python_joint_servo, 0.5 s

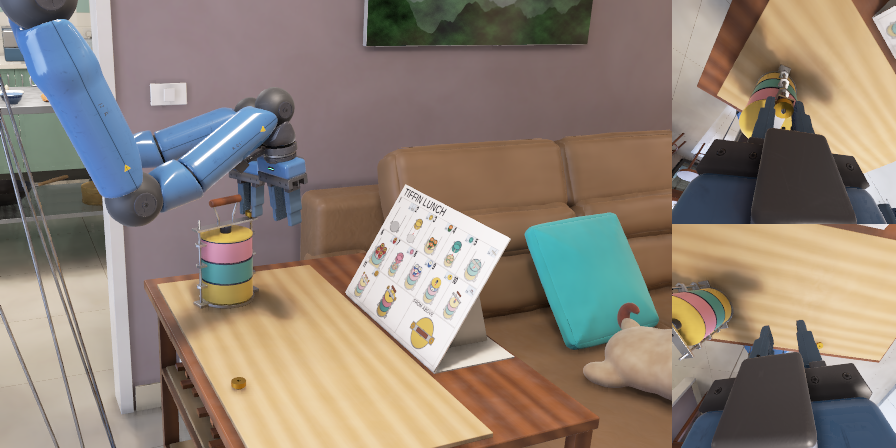R joints -15 16 106 0 -113 -4, 521 -100 1077, 14 4 -99, 33 -94 1, 35. L joints -7 17 93 0 -109 36, 529 162 1013, 0 0 -100, 49 -87 0, 27. Torso joints 838. Base. Camera 3 -1484 1539, 39 87 -31, 91 -40 3
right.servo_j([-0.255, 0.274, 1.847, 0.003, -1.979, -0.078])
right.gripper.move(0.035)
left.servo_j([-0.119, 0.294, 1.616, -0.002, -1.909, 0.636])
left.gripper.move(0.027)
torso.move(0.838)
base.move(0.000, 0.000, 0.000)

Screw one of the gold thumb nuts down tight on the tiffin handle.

right.servo_j([-0.255, 0.275, 1.846, 0.003, -1.978, -0.077])
left.servo_j([-0.119, 0.294, 1.614, -0.001, -1.907, 0.490])
left.gripper.move(0.000)
